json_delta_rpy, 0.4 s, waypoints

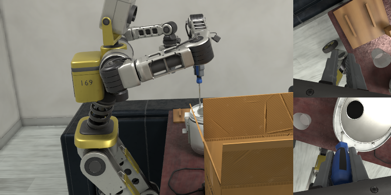R 376 50 322, 1 -3 -100, 43 -90 3, 24. L 290 391 243, -1 0 -100, 69 -73 0, 15. Base. Camera 128 -1618 817, 1 94 -33, 100 -4 -7

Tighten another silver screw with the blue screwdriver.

{"right": {"position": {"x": 2.2, "y": -6.6, "z": -5.0}, "rotation": {"roll": 2.1, "pitch": 1.0, "yaw": -15.2}, "grip": 0.00}, "left": {"position": {"x": 0.3, "y": -0.2, "z": -0.1}}}
